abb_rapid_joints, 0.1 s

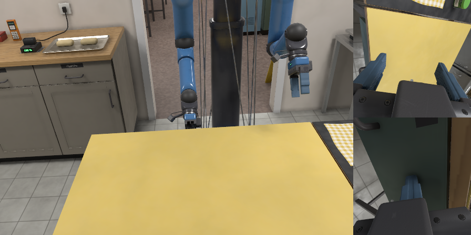R joints -1 -26 92 -4 -10 -85, 413 -212 716, 83 0 -56, 56 0 83, 0. L joints -4 -11 137 -2 -91 93, 455 199 960, 58 0 -81, 81 -1 58, 94. Torso joints 681. Base. Camera 1492 -210 1547, -84 -4 -54, -1 100 -7
T_ROB_R: MoveAbsJ [-1.2,-26.2,92.3,-4.5,-10.2,-85.0], vmax, fine, tool0;
T_ROB_R: g_MoveTo 0.0;
T_ROB_L: MoveAbsJ [-3.8,-10.7,137.3,-2.0,-91.1,92.6], vmax, fine, tool0;
T_ROB_L: g_MoveTo 93.8;
Set_torso [680.5];
Set_base [0.0,0.0,0.0];

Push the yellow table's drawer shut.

T_ROB_R: MoveAbsJ [-1.1,-24.8,91.1,-4.4,-10.4,-85.1], vmax, fine, tool0;
T_ROB_L: MoveAbsJ [-3.8,-10.6,137.2,-2.0,-91.1,92.6], vmax, fine, tool0;
